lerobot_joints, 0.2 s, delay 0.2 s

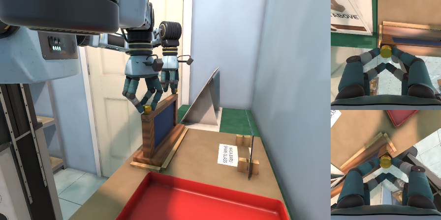R joints 82 36 -84 125 -95 95 55, 348 -71 197, 0 0 -100, -84 -54 0, 19, tips 18 -18 131, 19 18 131, -19 6 127, -19 -6 127. L joints 76 47 -75 112 -98 98 -46, 440 166 197, 0 0 -100, -31 -95 0, 20, tips 19 18 130, 19 -18 131, -19 -6 127, -19 5 127. Torso joints 755. Base. Camera 387 -546 328, 4 95 -29, 100 -5 -1
{"right_j1.pos": 82.4, "right_j2.pos": 36.0, "right_j3.pos": -83.9, "right_j4.pos": 124.9, "right_j5.pos": -94.5, "right_j6.pos": 94.7, "right_j7.pos": 55.5, "right_grip.pos": 17, "right_thumb_x.pos": 18.4, "right_thumb_y.pos": -18.0, "right_thumb_z.pos": 131.0, "right_index_x.pos": 18.6, "right_index_y.pos": 17.6, "right_index_z.pos": 130.6, "right_middle_x.pos": -18.6, "right_middle_y.pos": 6.1, "right_middle_z.pos": 126.6, "right_ring_x.pos": -18.6, "right_ring_y.pos": -5.8, "right_ring_z.pos": 126.7, "left_j1.pos": 75.7, "left_j2.pos": 47.4, "left_j3.pos": -74.6, "left_j4.pos": 111.6, "left_j5.pos": -97.6, "left_j6.pos": 98.0, "left_j7.pos": -45.6, "left_grip.pos": 18, "left_thumb_x.pos": 18.6, "left_thumb_y.pos": 18.0, "left_thumb_z.pos": 130.2, "left_index_x.pos": 18.6, "left_index_y.pos": -17.8, "left_index_z.pos": 130.7, "left_middle_x.pos": -18.6, "left_middle_y.pos": -6.2, "left_middle_z.pos": 126.8, "left_ring_x.pos": -18.6, "left_ring_y.pos": 5.4, "left_ring_z.pos": 127.0, "t1.pos": 755.2, "forward.pos": 0.0, "left.pos": 0.0, "turn_left.pos": 0.0}

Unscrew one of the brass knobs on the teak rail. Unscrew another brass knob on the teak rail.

{"right_j1.pos": 83.0, "right_j2.pos": 39.8, "right_j3.pos": -84.4, "right_j4.pos": 128.2, "right_j5.pos": -93.6, "right_j6.pos": 94.5, "right_j7.pos": -8.8, "right_grip.pos": 4, "right_thumb_x.pos": 18.5, "right_thumb_y.pos": -4.0, "right_thumb_z.pos": 126.0, "right_index_x.pos": 18.6, "right_index_y.pos": -0.3, "right_index_z.pos": 123.6, "right_middle_x.pos": -18.6, "right_middle_y.pos": 1.1, "right_middle_z.pos": 124.7, "right_ring_x.pos": -18.6, "right_ring_y.pos": -0.9, "right_ring_z.pos": 124.9, "left_j1.pos": 73.8, "left_j2.pos": 43.1, "left_j3.pos": -72.3, "left_j4.pos": 109.4, "left_j5.pos": -99.5, "left_j6.pos": 99.8, "left_j7.pos": 19.4, "left_grip.pos": 5, "left_thumb_x.pos": 18.7, "left_thumb_y.pos": 4.2, "left_thumb_z.pos": 125.2, "left_index_x.pos": 18.6, "left_index_y.pos": 2.3, "left_index_z.pos": 122.3, "left_middle_x.pos": -18.6, "left_middle_y.pos": 2.2, "left_middle_z.pos": 122.7, "left_ring_x.pos": -18.6, "left_ring_y.pos": -2.2, "left_ring_z.pos": 122.7, "t1.pos": 755.3, "forward.pos": 0.2, "left.pos": -0.1, "turn_left.pos": 0.0}
